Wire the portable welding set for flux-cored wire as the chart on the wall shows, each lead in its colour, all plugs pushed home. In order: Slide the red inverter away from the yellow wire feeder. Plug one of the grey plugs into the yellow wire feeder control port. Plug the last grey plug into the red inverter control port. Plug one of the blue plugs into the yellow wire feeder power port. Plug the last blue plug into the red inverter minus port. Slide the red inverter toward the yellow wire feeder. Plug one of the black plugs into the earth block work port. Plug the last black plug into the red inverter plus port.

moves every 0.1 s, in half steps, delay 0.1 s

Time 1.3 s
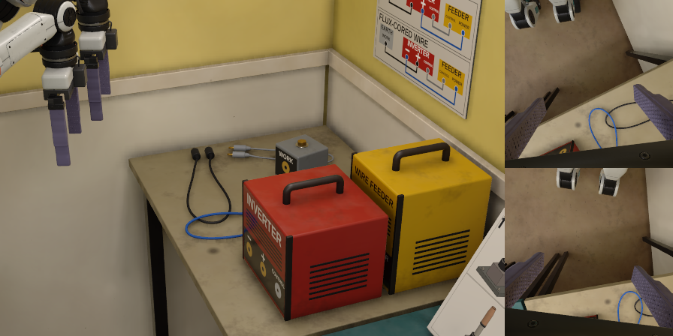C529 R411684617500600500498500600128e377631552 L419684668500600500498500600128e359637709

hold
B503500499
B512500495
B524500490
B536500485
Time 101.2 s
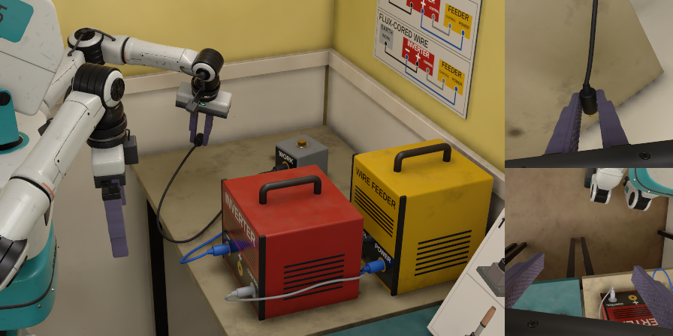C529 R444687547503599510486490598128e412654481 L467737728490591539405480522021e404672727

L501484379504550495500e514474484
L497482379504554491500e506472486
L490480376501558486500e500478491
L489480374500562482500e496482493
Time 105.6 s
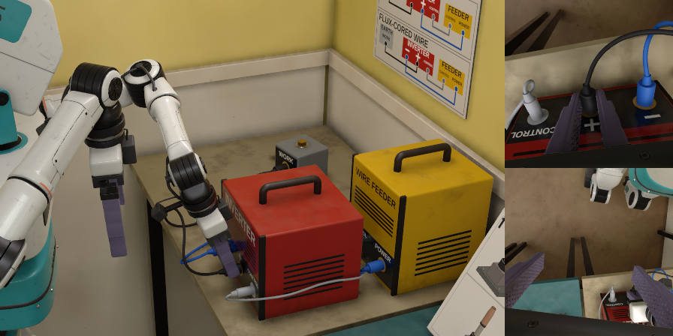C529 R444686547503599510486490598128e412654481 L489754612531594512467499594021e444674673

L511500503499500498514
L502496499500500500500
L494480497
L485456492
L470420486
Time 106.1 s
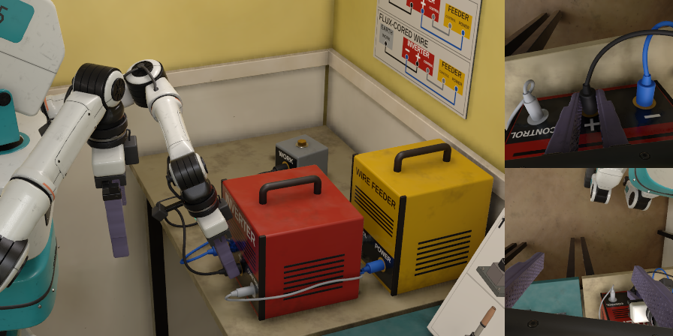C529 R445687548503599510486490598128e412654481 L489752612530595512467499594035e443671674

L461412487500500500505
L458414486
L456422485
L464440488e483462493
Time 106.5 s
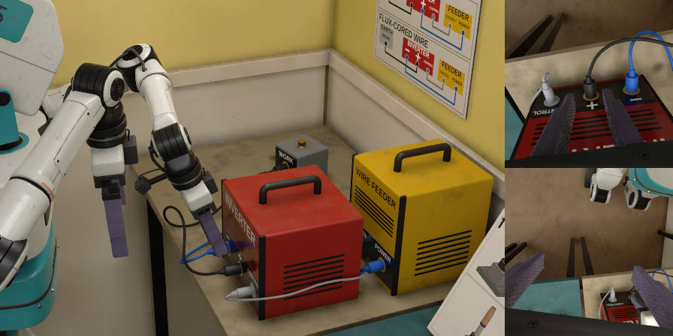C529 R444687547503599510486490598128e412654481 L480733609531594511467500594040e439661673

L476460493
L486482496
hold
L500500500
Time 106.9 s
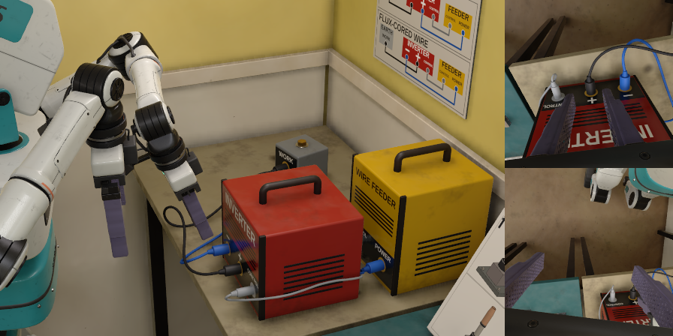C529 R444687547503599510486490598128e412654481 L475725607531594511467499594040e437658673

hold
hold
hold
hold
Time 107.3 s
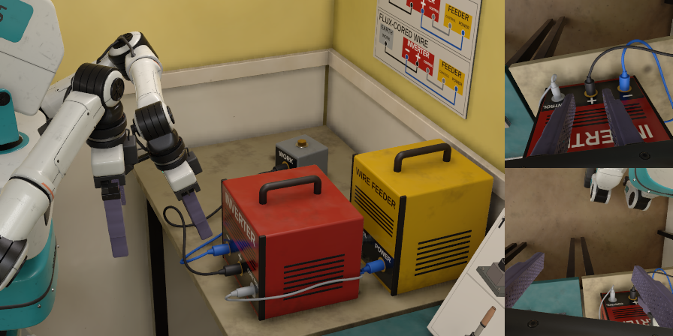C529 R444687547503599510486490598128e412654481 L475725607531595512467499594040e437658673

hold
hold
hold
hold
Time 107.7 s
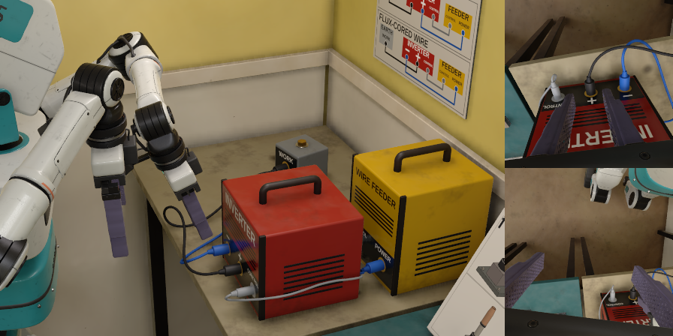C529 R444687547503599510486490598128e412654481 L475725607530595512467499594040e437658673

done
